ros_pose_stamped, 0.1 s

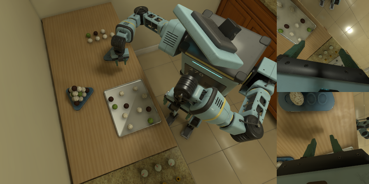R 260 -511 84, 0 -1 -100, -75 66 -1, 44. L 431 -4 327, 0 0 -100, 0 100 0, 110. Base. Camera 813 77 1151, -37 -29 -88, -62 79 -1
right_pose: {position: {x: 0.2605, y: -0.5106, z: 0.0836}, orientation: {x: 0.411, y: -0.911, z: 0.005, w: 0.001}}
right_gripper: {position: 0.0440}
left_pose: {position: {x: 0.4308, y: -0.0037, z: 0.3267}, orientation: {x: 0.000, y: 1.000, z: 0.002, w: 0.000}}
left_gripper: {position: 0.1100}
base: {forward: 0.0000, left: 0.0000, turn_left: 0.000}

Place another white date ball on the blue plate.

right_pose: {position: {x: 0.2795, y: -0.4627, z: 0.0820}, orientation: {x: 0.447, y: -0.895, z: 0.003, w: 0.001}}
left_pose: {position: {x: 0.4312, y: -0.0034, z: 0.3257}, orientation: {x: 0.000, y: 1.000, z: 0.002, w: -0.001}}
base: {forward: 0.0001, left: -0.0001, turn_left: 0.000}
